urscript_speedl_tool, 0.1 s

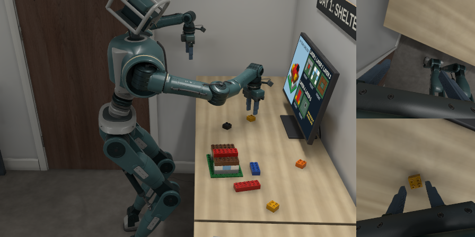R 353 878 1718, 0 100 0, 47 0 -88, 44. L 56 732 2143, 1 100 0, 13 0 -99, 110. Base. Camera 934, 0 47 88, 100 1 0

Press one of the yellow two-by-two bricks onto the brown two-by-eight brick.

speedl(in_tool([0.000, -0.001, 0.090, 0.00, 0.01, -0.09]), a=5) # right
rq_move(154) # right
speedl(in_tool([0.000, 0.000, 0.000, 0.00, 0.00, 0.00]), a=5) # left
rq_move(0) # left
set_base([0.000, 0.000, 0.00])
